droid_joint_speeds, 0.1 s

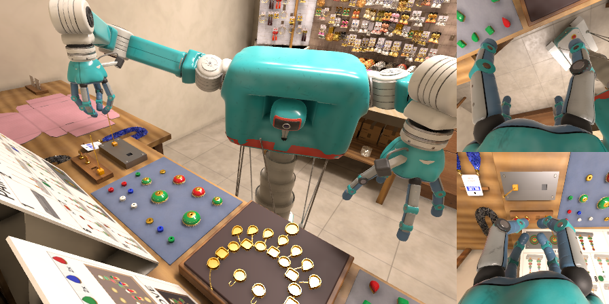R joints 60 102 -31 104 110 -107 6, 375 -482 161, 1 1 -100, 94 34 1, 24, tips 0 -19 123, 18 0 123, 0 18 123, -18 0 123. L joints 92 55 -59 95 -80 105 -28, 486 201 120, -1 0 -100, 0 -100 0, 126, tips 0 73 123, 73 0 123, 0 -73 123, -73 0 123. Torso joints 314. Base. Camera 893 -3 431, -83 -20 -53, -25 97 3

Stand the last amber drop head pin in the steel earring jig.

[0.57, -0.58, -0.68, -0.41, -0.36, 0.09, 0.05, 0.81, 0.000, 0.000, 0.000, 0.000, 0.000, 0.000, 0.000, 0.000, 0.000, 0.000, 0.000, 0.000, 0.01, -0.02, -0.01, -0.01, -0.01, 0.00, 0.01, 0.00, 0.000, 0.000, 0.000, 0.000, 0.000, 0.000, 0.000, 0.000, 0.000, 0.000, 0.000, 0.000, 0.002, 0.000, 0.000, 0.00]
